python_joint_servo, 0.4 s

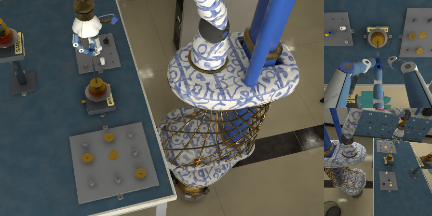R joints -28 18 -33 91 11 73 -68, 510 16 1093, 1 0 -100, 49 87 1, 13, tips 0 -14 146, 13 7 146, -13 7 146. Torso joints 532. Base. Camera 525 939 2028, -17 -55 -82, -97 25 3
arm.servo_j([-0.495, 0.321, -0.584, 1.594, 0.186, 1.273, -1.181])
arm.gripper.move(0.013)
arm.move_thumb(0.000, -0.014, 0.146)
arm.move_index(0.013, 0.007, 0.146)
arm.move_middle(-0.013, 0.007, 0.146)
torso.move(0.532)
base.move(0.000, 0.000, 0.000)

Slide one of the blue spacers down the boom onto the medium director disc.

arm.servo_j([-0.490, 0.326, -0.580, 1.612, 0.192, 1.251, -1.188])
arm.gripper.move(0.000)
arm.move_thumb(0.000, -0.008, 0.143)
arm.move_index(0.005, 0.003, 0.142)
arm.move_middle(-0.005, 0.004, 0.142)
